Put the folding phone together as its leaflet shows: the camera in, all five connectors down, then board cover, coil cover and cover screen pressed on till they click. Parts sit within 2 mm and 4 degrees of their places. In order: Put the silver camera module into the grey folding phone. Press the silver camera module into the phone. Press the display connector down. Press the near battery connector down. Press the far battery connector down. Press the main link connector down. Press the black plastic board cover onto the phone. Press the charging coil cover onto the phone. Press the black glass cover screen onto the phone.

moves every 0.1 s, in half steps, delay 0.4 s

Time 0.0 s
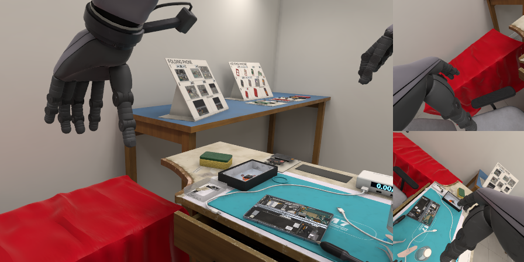C513 R592501375500600500428500570096t515488623i526605624m505606625r484606622l460602603e667413314 L467520348500600500572500430096t515512623i526395624m505394625r484394622l460398603e498433258

hold
B502499500
B508495500
B515489500
B523483500
B530478501
B536474501
B542470501
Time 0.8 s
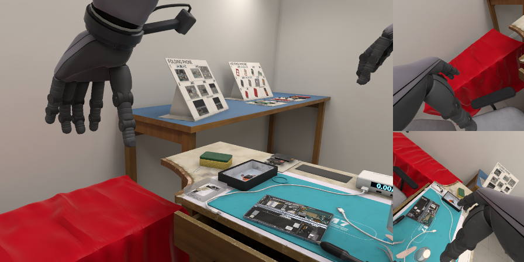C513 R592501377500600500428500570096t515488623i526605624m505606625r484606622l460602603e666413316 L467520350500600500572500430096t515512623i526395624m505394625r484394622l460398603e498433260

B546467500
B551464500
B553462501
B555460501
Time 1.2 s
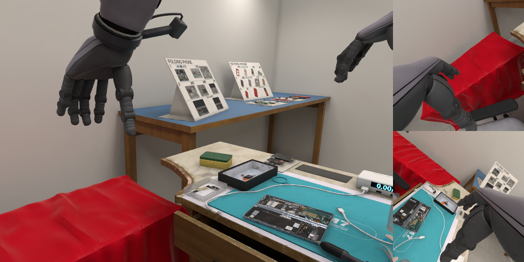C513 R589501394500600500428500569096t515488623i526605624m505606625r484606622l460602603e664413331 L464520367500600500572500431096t515512623i526395624m505394625r484394622l460398603e495433275

B555460501
B555461501
B553463501
B551463500
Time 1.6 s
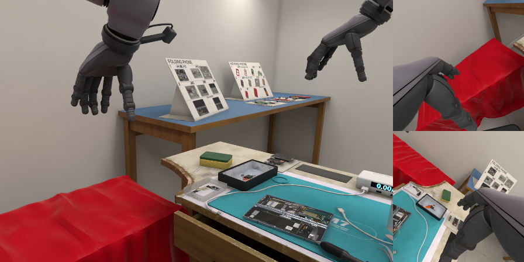C513 R583501421500600500428500569096t515488623i526605624m505606625r484606622l460602603e658413358 L458520394500600500572500431096t515512623i526395624m505394625r484394622l460398603e490433301

B548466500
B544469500
B538473501
B531477501
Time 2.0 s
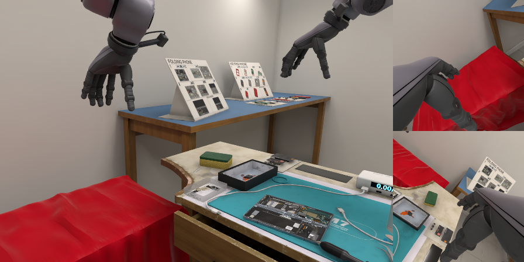C513 R577501451500600500428500569096t515488623i526605624m505606625r484606622l460602603e653413387 L453520423500600500572500431096t515512623i526395624m505394625r484394622l460398603e485433330

B525482500
B518487500
B511492500
hold
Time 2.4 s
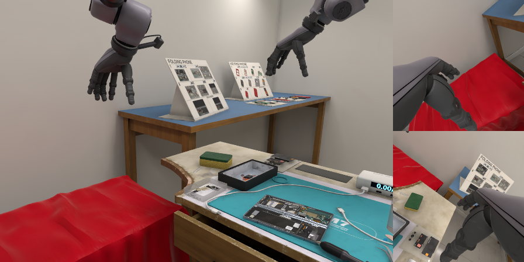C513 R573501473500600500428500569096t515488623i526605624m505606625r484606622l460602603e648413411 L448520446500600500572500431096t515512623i526395624m505394625r484394622l460398603e480433354

hold
hold
hold
hold
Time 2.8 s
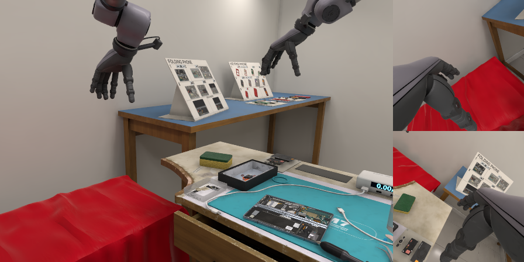C513 R572501482500600500428500569096t515488623i526605624m505606625r484606622l460602603e646413422 L447520454500600500572500431096t515512623i526395624m505394625r484394622l460398603e479433364

hold
hold
Rm500497500
Rm500480498r501487501l501497502
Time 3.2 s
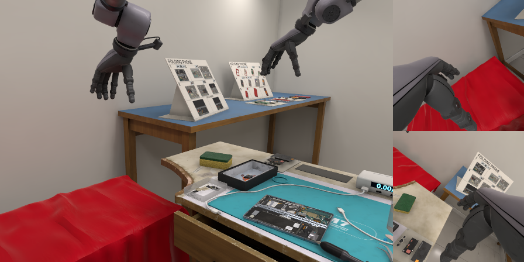C513 R572501481500600500428500569096t515488623i526605624m505606625r484606622l460602603e646413421 L447520454500600500572500431096t515512623i526395624m505394625r484394622l460398603e479433364

Rm500453483r503461494l505476506
Ri500499500m500445459r505440468l511445493
Rm500462455r503451451l512441464
Rm500486468r501477454l506465452
Ri500501500m500497487
Rl500500489
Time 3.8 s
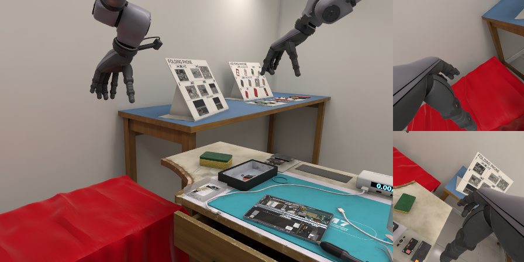C513 R572501481500600500428500569084t515488623i526605624m505569615r487577619l464585609e646413421 L447520454500600500572500431096t515512623i526395624m505394625r484394622l460398603e479433364

Rt500501500i500497501r500500497l500501496
R498504498500492500500t500504501i499491501r500500499
R497512493500480500500t500507501i499489501
R496520489500472500500t500509501i499489500
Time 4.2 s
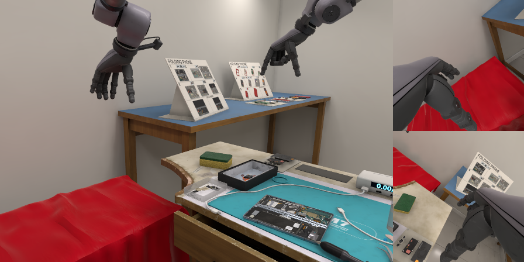C513 R572501481500600500428500569072t515488623i526605624m505544575r489540568l473537562e646413421 L447520454500600500572500431096t515512623i526395624m505394625r484394622l460398603e479433364

R495526487500468500500t500510501i499490496
R493530484500466500500t500510498i499490491
R494530482500464500500t500511492i499490487
R494530482500462500500t500511488i499491488
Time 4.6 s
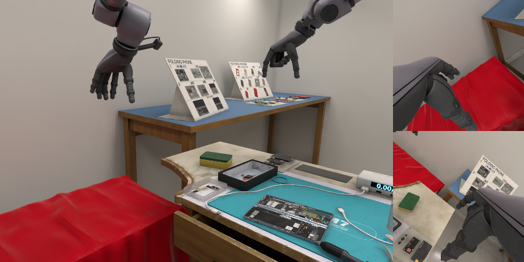C513 R571503480500600500421500561060t515493624i525595626m505543575r489540566l473538559e646414421 L447520454500600500572500431096t515512623i526395624m505394625r484394622l460398603e479433364

R493530484500462500500t500510486i499491493
R491532484500464500500t500510491i499491497
R492532482500464500500t500510495i499490499
R494530482500462498500t500510499i499489500
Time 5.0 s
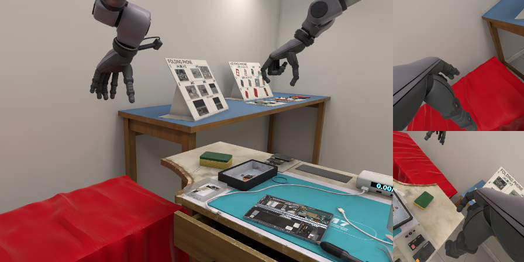C513 R570509476500600500408500539038t515508620i524580614m505543575r489540566l473538559e644419420 L447520454500600500572500431096t515512623i526395624m505394625r484394622l460398603e479433364

R493530484500462498500t500510500i499495500
R494530482500464500500t500509500i500496500
R494530482500464500500t501499499i500496498m500500499r500500499
R493532484500464500500t500494500i500499500r500499500
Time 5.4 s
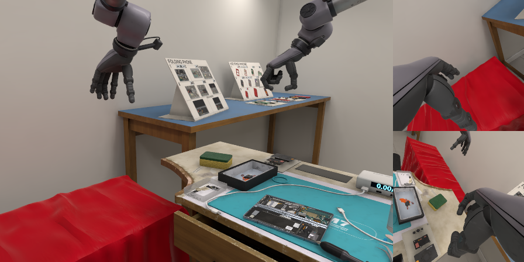C513 R568516473500600500401500512020t515521608i523568609m505543575r489540566l473538559e639426419 L447520454500600500572500431096t515512623i526395624m505394625r484394622l460398603e479433364

R491532484498464500500t500497500i500500501r500499500
R494530482498464500500t500503500i500501501r500500501
R494530482500464500500m500500501r500501500
R493528484500466498500t500505500
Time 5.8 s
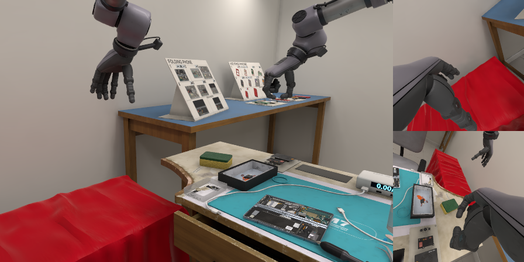C513 R567523469500600500401500484010t516527608i522561609m505543574r489540566l473538559e633435418 L447520454500600500572500431096t515512623i526395624m505394625r484394622l460398603e479433364

R494524489500468498500t500509497i499491496m500500499r500500498l500500499
R495516493500472500500t500499500i500499500m500500499r500500499l500499500
R497510493500476500500t500500501i500502501m500501500r500500501
R498506498500486500500m500500501r500500501l500500501
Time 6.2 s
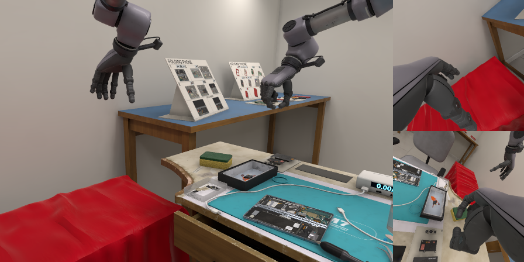C513 R565530465500600500409500458009t516528608i522562610m505543574r489540566l473538559e623443417 L447520454500600500572500431096t515512623i526395624m505394625r484394622l460398603e479433364

R500502500
hold
R502500500500500498500
R500500500
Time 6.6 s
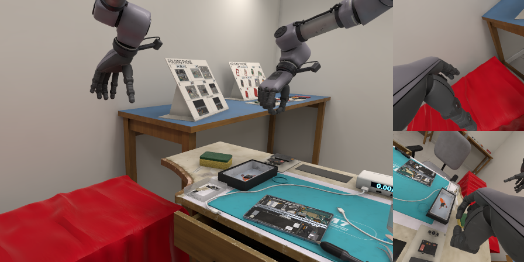C513 R564533463499600500420499440006t516531608i522560609m505544574r489540566l473537559e615448417 L447520454500600500572500431096t515512623i526395624m505394625r484394622l460398603e479433364

hold
hold
R500504500 L500504500e500506500
R500516500e502516500 L500516500e500516500
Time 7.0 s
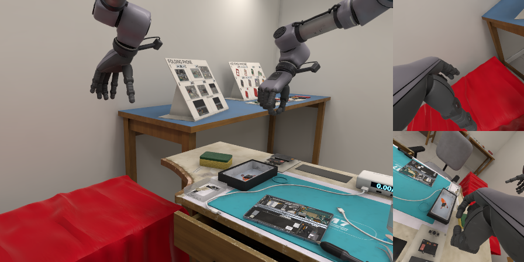C513 R564534463500600500420500440006t516531609i522562610m505543574r489540566l473538560e614448417 L447520454500600500572500431096t515512623i526395624m505394625r484394622l460398603e479433364

R500532500e502530500 L500532500e500532500
R500544498e498542500 L500544500e492530507
R500552500e492546498 L500554500e478510518
R500550500e494546501 L498550502e483516515
R498546500e498546500 L498546502e495536503
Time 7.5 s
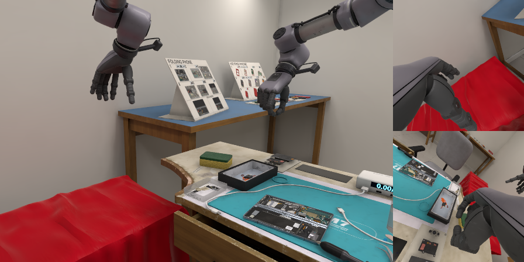C513 R564535463500600500420500440006t516531609i522562610m505543574r489540566l473538560e614450417 L447521454500600500572500431096t515512623i526395624m505394625r484394622l460398603e479434364

R500544498e500544500 L502546500e500544500
R502544500e500542500 L502544502e500544500
R500544500e500542500 L499544504e500544498
R500544500e498544500 L500546502e500546498
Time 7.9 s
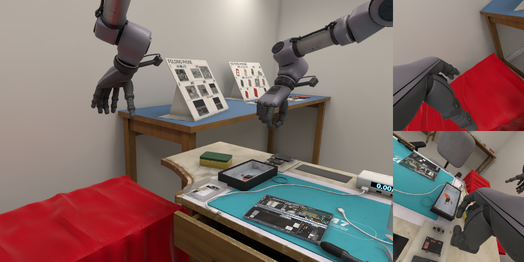C513 R564546463500600500420500440006t516531609i522562610m505543574r489540566l473538560e613460417 L447532454500600500572500431096t515512623i526395624m505394625r484394622l460398603e476440367

R500544500e500544500 L500546500e500546498
R500536500e506540501 L500536502e515568487
R500522500e510528500 L500522502e523566480
Le512532490
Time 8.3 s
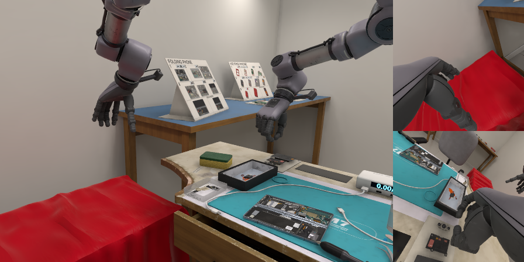C513 R564556463500600500420500440006t516531609i522562610m505543574r489540566l473538560e613470417 L447542454500600500572500431096t515512623i526395624m505394625r484394622l460398603e476449367

hold
hold
hold
hold
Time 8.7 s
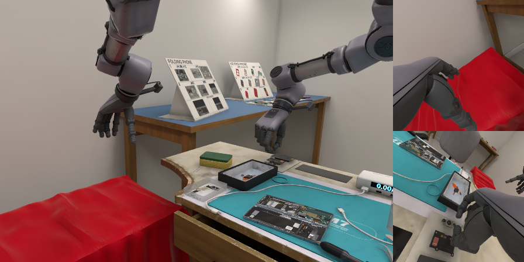C513 R564563463500600500420500440006t516531609i522562610m505543574r489540566l473538560e614478417 L447550454500600500572500431096t515512623i526395624m505394625r484394622l460398603e478463364

R497514497
R493528494
R494530491
R495524493
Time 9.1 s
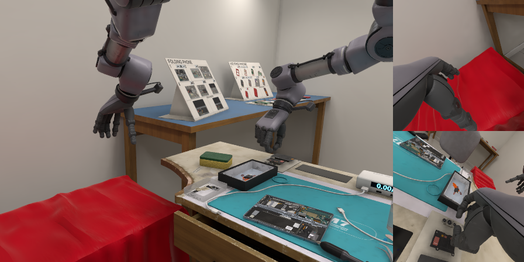C513 R564563463500600500420500440006t516531609i522562610m505543574r489540566l473538560e614478417 L447550454500600500572500431096t515512623i526395624m505394625r484394622l460398603e479463364

R495520495
R493520494
R495516495
R497510495
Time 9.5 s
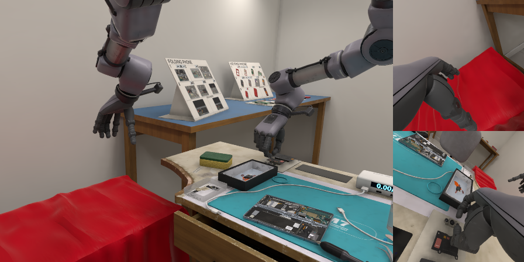C513 R563568462500600500420500440006t516531609i522562610m505543574r489540566l473538560e611480416 L447550454500600500572500431096t515512623i526395624m505394625r484394622l460398603e479463364

R498506498
R500506500
hold
hold
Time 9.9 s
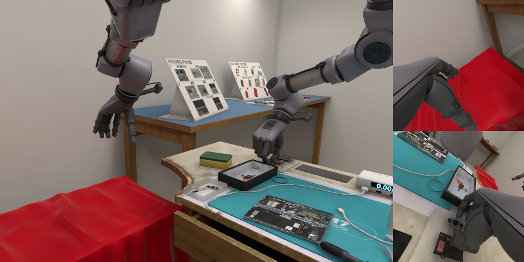C513 R562572461500600500420500440006t516531609i522562610m505543574r489540566l473538560e607482416 L447550454500600500572500431096t515512623i526395624m505394625r484394622l460398603e479463364

hold
Rt500505500i500496500
Rt500507500i500495500
Ri500495500
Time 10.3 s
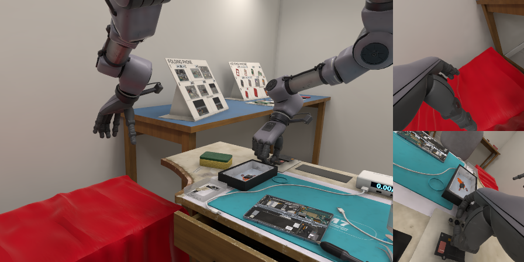C513 R562573461500600500420500440006t516531609i522562610m505543574r489540566l473538560e606483415 L447550454500600500572500431096t515512623i526395624m505394625r484394622l460398603e479463364

Rt500499499i500499499
Rt500501498i500497498m500500499r500500499l500500499
Rt501503497i500496497m500500497r500500497l500500497
hold
Rm500500497r500500497l500500497
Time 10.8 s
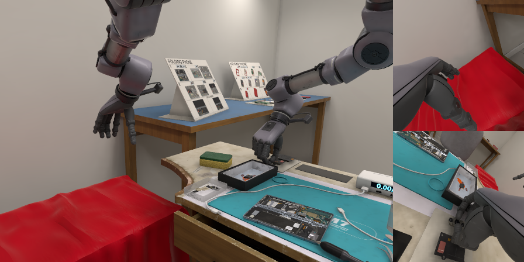C513 R562573461500600500420500440001t516536609i522559611m505543574r489540566l473538560e607483415 L447550454500600500572500431096t515512623i526395624m505394625r484394622l460398603e479463364

Rm500500497r500500497l500500498
Rm500500497l500500498
Rm500500497r500500497l500500498
R500496500
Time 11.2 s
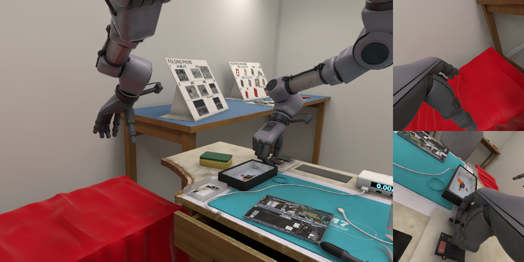C513 R562573461500600500420500440001t516535608i522558609m505543572r489540563l473538557e606483415 L447550454500600500572500431096t515512623i526395624m505394625r484394622l460398603e479463364

R500488500m500500497r500501498l500501498
R501478496
R502466492
R503458476m500501498r500501499l500501499
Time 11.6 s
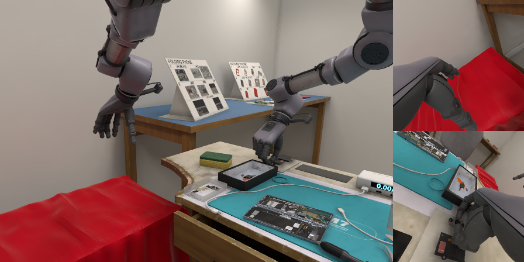C513 R562573461500600500420500440001t516535608i522558609m505544568r489540560l473538554e606483415 L447550454500600500572500431096t515512623i526395624m505394625r484394622l460398603e479463364

R504450454500498502500
R505454429500496502500
R506466413500496500500
R504480403500496500500
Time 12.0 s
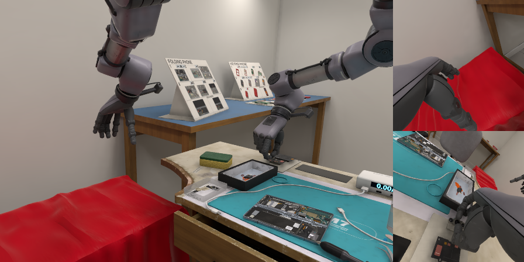C513 R562567459500600500420500440001t516535608i522558609m505544565r488541558l473539553e611481414 L447550454500600500572500431096t515512623i526395624m505394625r484394622l460398603e479463364

R504492403498496502500
R505498399498496502500
R505500399
R507502399500496500500
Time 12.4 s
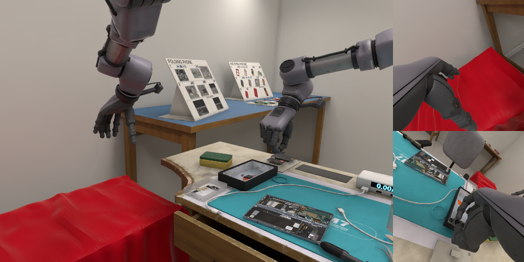C513 R563558443500600501422501438001t516535608i522558609m505545564r488542558l472539552e626476407 L447550454500600500572500431096t515512623i526395624m505394625r484394622l460398603e479463364

R506504403
R506512405498496500500
R504522405498496500500
R504532415500496500500
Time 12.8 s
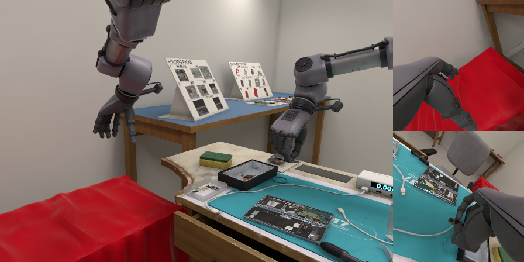C513 R565558421500600500423500436001t516535608i522558609m505545564r488542558l472539552e634474392 L447550454500600500572500431096t515512623i526395624m505394625r484394622l460398603e479463364

R503538431500496500500
R504534454
R502524472500498500500 L500500502
R501514484
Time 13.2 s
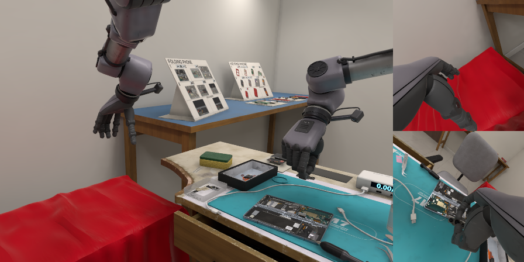C513 R566561400500600500425500433001t516535608i522558609m505545564r488542558l472539552e633475372 L447550454500600500572500431096t515512623i526395624m505394625r484394622l460398603e479463364

hold
hold
R500500502
hold
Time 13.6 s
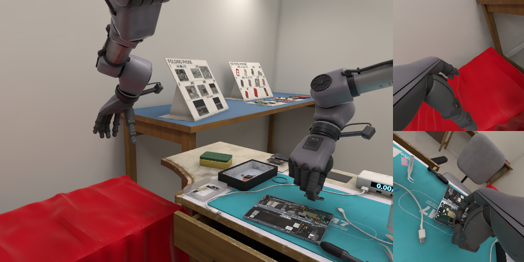C513 R567568390500600500427500432001t516535608i522558609m505545564r488542558l472539552e627476359 L447550454500600500572500431096t515512623i526395624m505394625r484394622l460398603e479463364

R501506496
R505514487
R506516483
R505516485
R504514491
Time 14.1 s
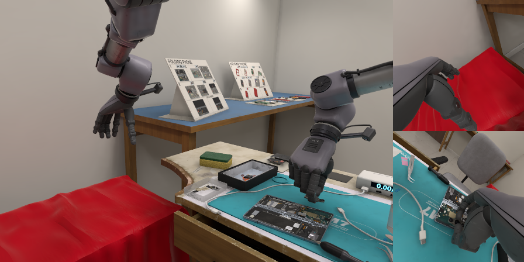C513 R567568390500600500427500432001t516535608i522558609m505545564r488542558l472539552e627476359 L447550454500600500572500431096t515512623i526395624m505394625r484394622l460398603e478463364

R501512496
R500512500
R500510500
R500508500
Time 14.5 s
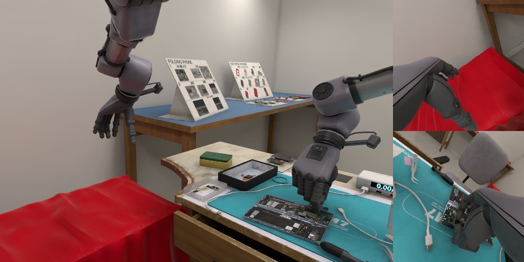C513 R568572387500600500427500432001t516535608i522558609m505545564r488542558l472539552e625476356 L447550454500600500572500431096t515512623i526395624m505394625r484394622l460398603e478463364

R500510500
R500512500
R500512500
R500512500
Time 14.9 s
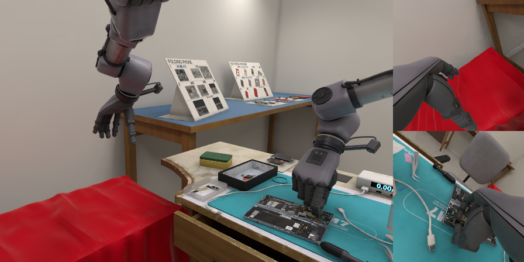C513 R568574387500600500427500432001t516535608i522558609m505545564r488542558l472539552e624477356 L447550454500600500572500431096t515512623i526395624m505394625r484394622l460398603e478463364

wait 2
R500516498
R500518498
R500518500
hold
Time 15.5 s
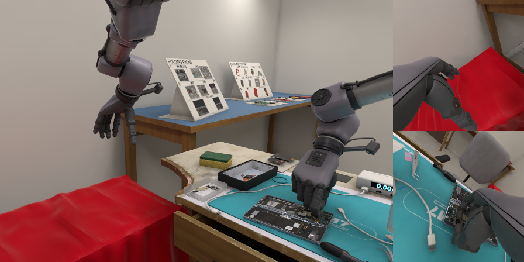C513 R568575387500600500427499432002t516534606i522558607m505545564r488542558l472539552e623478357 L447550454500600500572500431096t515512623i526395624m505394625r484394622l460398603e478463364

hold
R502522498
R502526498
hold
hold
R500528498
R500532498
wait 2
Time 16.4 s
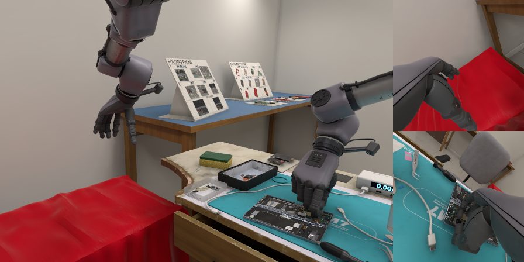C513 R568575387500600499427499432003t516534605i522558606m505545564r488542558l472539552e623478357 L447550454500600500572500431096t515512623i526395624m505394625r484394622l460398603e478463364

R502534498
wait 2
R502516498
R502498498
R502498498
R500500500
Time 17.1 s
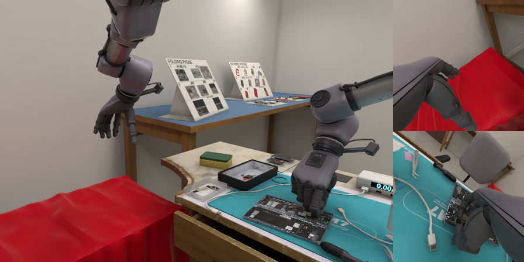C513 R568575387500600499427499432003t516533604i522559605m505545564r488542558l472539552e623478357 L447550454500600500572500431096t515512623i526395624m505394625r484394622l460398603e478463364

R500502500
hold
Rt500503499
Rt500501500i500499500
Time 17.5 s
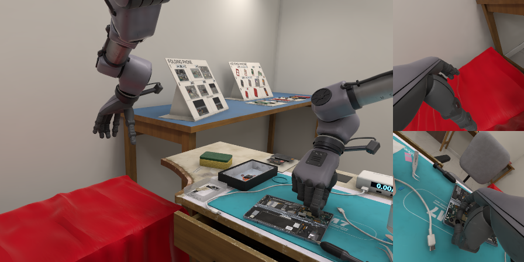C513 R568574387500600500427500432002t516534607i522558609m505545564r488542558l472539552e624478356 L447550454500600500572500431096t515512623i526395624m505394625r484394622l460398603e478463364

Rt500499500i500501500
hold
Rt500499500i500502500
Rt500498500
Ri500502500
Rt500497501i500502501
Ri500502501
R500498500i500502501
R500496500
R500494500m500500502r500500501l500500501
R500490500m500499505r500499504l500499504
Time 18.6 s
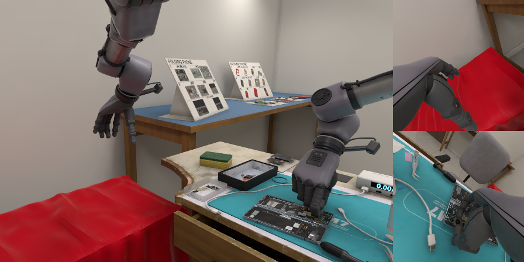C513 R568574387500600500427500432005t516533607i522560608m505545564r488542558l472539552e624478356 L447550454500600500572500431096t515512623i526395624m505394625r484394622l460398603e478463364

R500484500m500499507r500499505l500498505
R500476500500498500500m500500506r500499505l500499504
R498464500500490500500m500500505r500499504l500499503
R496456501500482500500r500499503l500500502
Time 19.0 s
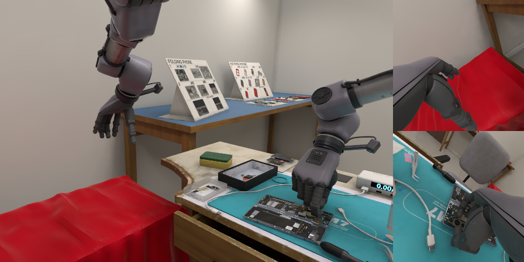C513 R568574387500600500427500432007t515531608i522562609m505545564r488542558l472539552e624477356 L447550454500600500572500431096t515512623i526395624m505394625r484394622l460398603e478463364

R494460501500478500500l500500502
R494466501500480500500m500500501r500500501
R496480499
R498494500500496500500
